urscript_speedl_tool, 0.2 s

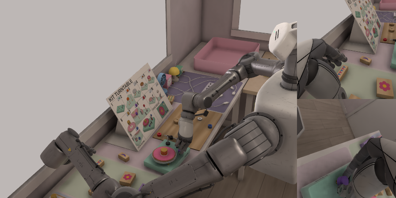R 99 1056 1301, -33 94 4, -5 3 -100, 6, tips 16 36 134, 17 67 135, 7 48 70, -11 46 62. L -266 948 1106, 48 86 16, 18 7 -98, 104, tips 9 10 133, 25 -112 135, 7 -113 135, -11 -113 131. Base. Camera 1114, -2 51 86, 100 5 0

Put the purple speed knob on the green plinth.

speedl(in_tool([0.007, 0.003, 0.018, 0.00, 0.00, 0.00]), a=5) # right
rq_move(255) # right
set_thumb([0.000, 0.000, 0.000]) # right
set_index([0.000, 0.000, 0.000]) # right
set_middle([0.000, 0.000, 0.000]) # right
set_ring([0.000, 0.000, 0.000]) # right
speedl(in_tool([0.000, 0.000, 0.000, 0.00, 0.00, 0.00]), a=5) # left
rq_move(0) # left
set_thumb([0.000, 0.000, 0.000]) # left
set_index([0.000, 0.000, 0.000]) # left
set_middle([0.000, 0.000, 0.000]) # left
set_ring([0.000, 0.000, 0.000]) # left
set_base([0.000, 0.000, 0.00])
